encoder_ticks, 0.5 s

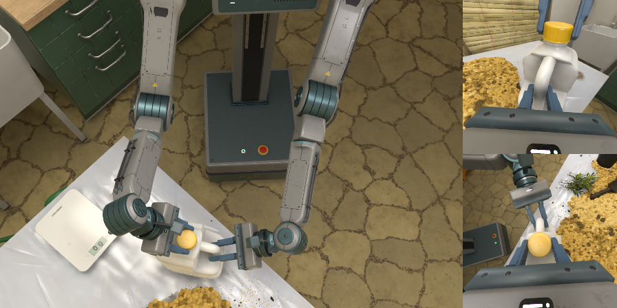R joints 46 10 74 41 -112 -67, 722 -234 268, 11 49 -86, 98 -21 0, 46. L joints 50 -18 33 54 -72 -87, 740 -171 172, 4 -91 -42, -100 -5 0, 24. Torso joints 798. Camera 910 -131 1267, -37 2 -93, 5 100 0
2577,2166,2890,2509,776,1291,46,2622,1845,2422,2666,1231,1053,24,798

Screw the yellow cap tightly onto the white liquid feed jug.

2506,2153,3021,2419,859,1582,36,2624,1845,2418,2666,1232,1052,0,798
